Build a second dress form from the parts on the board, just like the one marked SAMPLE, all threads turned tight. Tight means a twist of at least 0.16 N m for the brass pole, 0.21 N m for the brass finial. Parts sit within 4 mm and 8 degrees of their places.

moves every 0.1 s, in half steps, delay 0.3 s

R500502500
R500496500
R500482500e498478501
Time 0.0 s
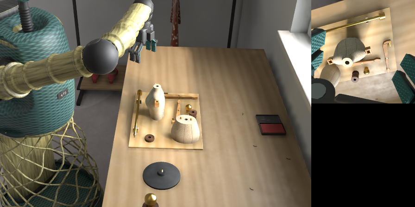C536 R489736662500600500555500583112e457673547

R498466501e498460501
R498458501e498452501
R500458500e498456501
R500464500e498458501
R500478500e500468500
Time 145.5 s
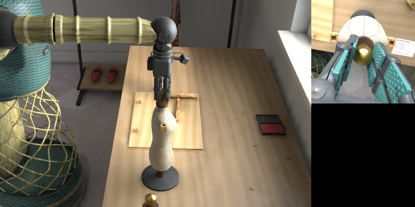C536 R507707545500600500476500403027e387648544

R499502502504596499500
R499502502504604499500
R499502502502606499500
R499502502502606499500
R499502502502608499500
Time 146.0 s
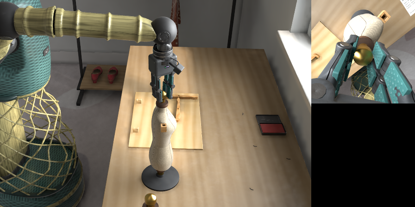C536 R507707545500600500408500461027e387642548

R499502502500608500500
R501502502500606500500
R501502504500608500500e509460545
R501502504500606500500
R499502502500602500500
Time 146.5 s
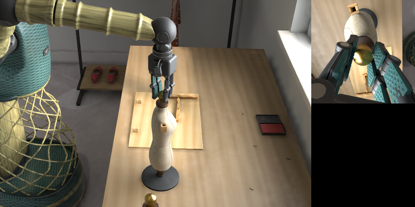C536 R507707545501600500419500559027e388634556

R501502502500566500500
R501502502500524500500
hold
R501502502500500500500
R501502502500500500517
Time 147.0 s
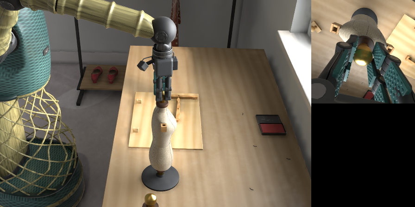C536 R507707545501600499486501599027e390626566

hold
hold
hold
R501500502500496500500
R501502502500460500500
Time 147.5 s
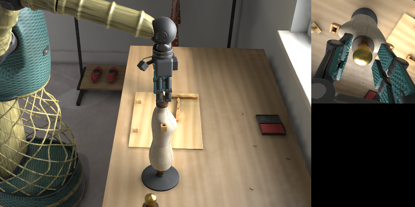C536 R507707545501600499486501599044e390626566

R498502501498418501500
R498502499498398501500
R500502500500396500500
R501502502500396500500
R501502502498394501500
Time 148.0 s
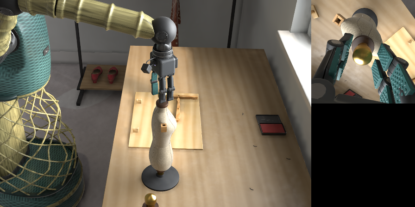C536 R507707545501600499448501585044e389629562

R498500501498394501500
R499502502498396501500
R501502502498396501500
R501502502498396501500
R498502501500394500500
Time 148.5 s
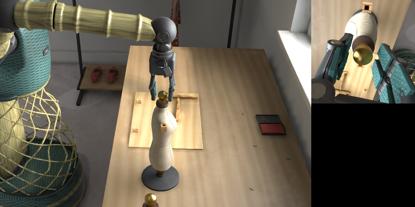C536 R507707545501600500400501502044e387638552

R498502501500396500500e499522484
R500502500498396501500
R501500504498394501500
R499502504498394501500
R498504501498394501500
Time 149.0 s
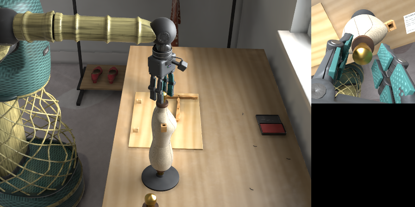C536 R507707545500600500444501417044e386646545

R500502500500396500500
R501502502500396500500
R501500502498396501500
R499500502498394501500
R501502502498396501500
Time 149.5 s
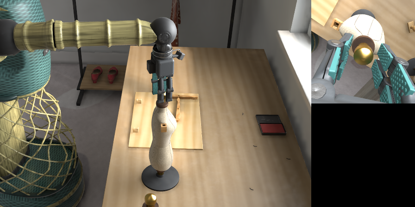C536 R507707545500600500539500408044e387653541

R501502502498396501500
R499502502498394501500
R499502502498394501500
R501502502498396501500
R501502502499400502500
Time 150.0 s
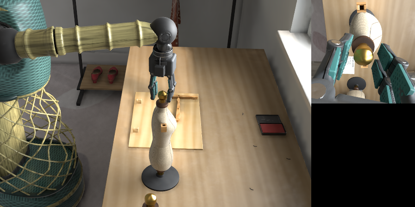C536 R507707545500600500599500483044e387659538

R500500500500434500500
R498502501500476500500
R499500502
hold
hold
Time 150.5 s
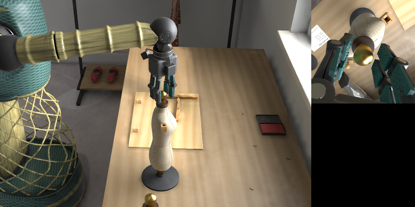C536 R507707545500600500581500558044e388663536

hold
R498502501500500500460
R501502502500500500460
R501502502500500500461
hold
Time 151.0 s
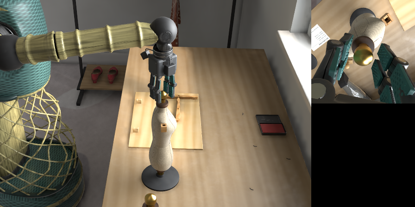C536 R507707545500600499581500559044e388663536

hold
hold
R499502502500520500500
R499502502500560500500
R499502502502590499500
R499502502502600499500
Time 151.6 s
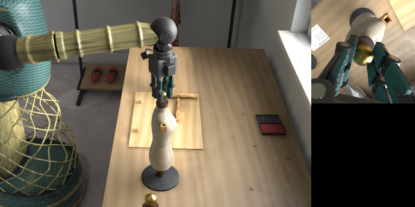C536 R507707545500600499581500559027e388663536

R499502502502602499500
R499502502502604499500
R499502502502606499500
R499502502502606499500
R499502502502606499500
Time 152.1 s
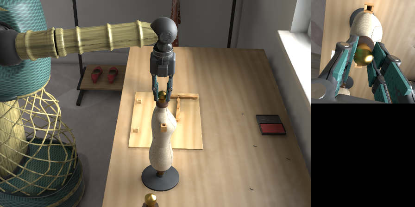C536 R507707545500600500599500485027e388659537

R499502502502606499500
R499502502502606499500
R499502502502606499500
R499502502502606499500e497468520
R499502502502608499500
